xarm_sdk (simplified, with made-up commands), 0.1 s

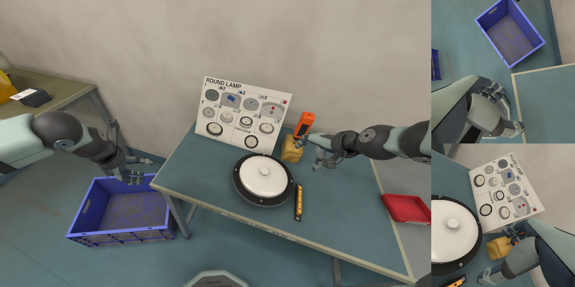R 439 -313 1048, 5 2 -100, 99 16 6, 78, tips 13 -5 104, 18 84 106, 3 87 105, -11 87 103. L 457 203 1002, 28 -71 -65, 10 -65 75, 56, tips 13 -5 104, 17 -74 105, 3 -74 105, -11 -74 102. Base. Camera 133 -6 1456, 68 -5 -73, -7 -100 0
right.set_servo_cartesian([439.2, -313.1, 1048.3, 176.7, -0.8, 99.3])
right.set_gripper_position(819)
right.move_thumb(12.7, -4.6, 104.4)
right.move_index(17.7, 83.9, 105.8)
right.move_middle(3.1, 87.3, 105.5)
right.move_ring(-10.5, 87.4, 102.6)
left.set_servo_cartesian([456.8, 202.7, 1001.7, 130.7, -6.1, 16.2])
left.set_gripper_position(589)
left.move_thumb(12.7, -5.2, 104.4)
left.move_index(17.4, -73.7, 105.1)
left.move_middle(3.1, -73.6, 105.2)
left.move_ring(-10.5, -74.0, 102.1)
base.move(0.0, 0.0, 0.0)

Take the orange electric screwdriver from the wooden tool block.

right.set_servo_cartesian([457.1, -316.8, 1083.5, 177.1, -1.4, 94.2])
right.set_gripper_position(695)
right.move_thumb(12.7, 0.7, 104.8)
right.move_index(17.8, 78.2, 105.5)
right.move_middle(3.1, 79.9, 105.5)
right.move_ring(-10.6, 80.2, 102.5)
left.set_servo_cartesian([456.8, 203.8, 1001.5, 130.7, -6.1, 16.2])
left.set_gripper_position(586)
left.move_thumb(12.8, -5.1, 104.4)
left.move_index(18.3, -74.3, 105.1)
left.move_middle(3.0, -73.4, 105.3)
left.move_ring(-10.4, -73.7, 102.1)
